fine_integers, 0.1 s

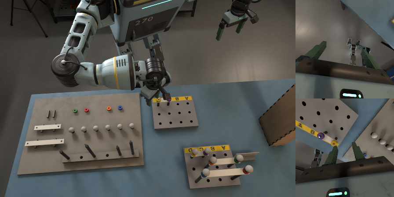R 450 -170 121, 0 0 -100, 41 -91 0, 45. L 332 300 229, 0 0 -100, 0 -100 0, 110. Base. Camera 881 -406 923, -47 23 -85, 44 90 0
44960,-17032,12135,-30690,-6565,-46,4484,33162,30005,22886,31400,12,24,11000,0,0,0

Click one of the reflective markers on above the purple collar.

46474,-21968,10936,-30685,-6559,-25,4484,33160,29974,22880,31407,11,17,11000,0,12,0
